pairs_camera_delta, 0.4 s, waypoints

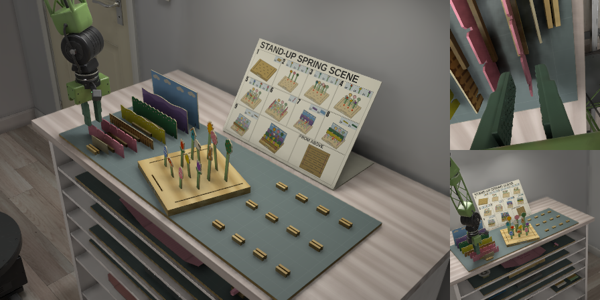R -385 -78 1516, -1 84 54, -72 36 -59, 24. Base. Camera 806, 1 -85 -53

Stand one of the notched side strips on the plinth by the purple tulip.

position x=+0 y=+32 z=+20 rotation rx=-0.5 ry=+0.3 rz=-0.4 | base forward=+0 left=+0 turn_left=+0.0
